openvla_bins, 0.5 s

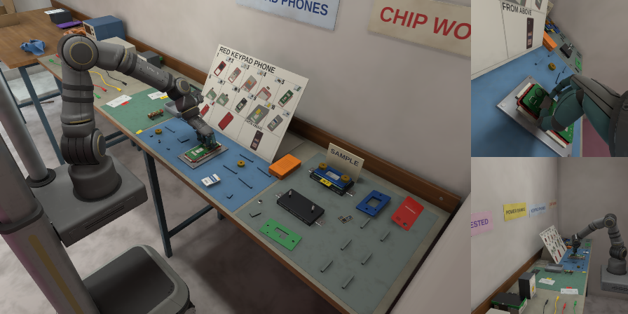R -99 -37 1122, 3 76 65, 69 45 -56, 15, tips 14 20 91, 14 57 92, 6 38 54. Base. Camera 704, 1 -78 -63

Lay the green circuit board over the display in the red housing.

129 132 131 128 128 128 1 128 128 128 128 128 128 128 128 128 128 128 128
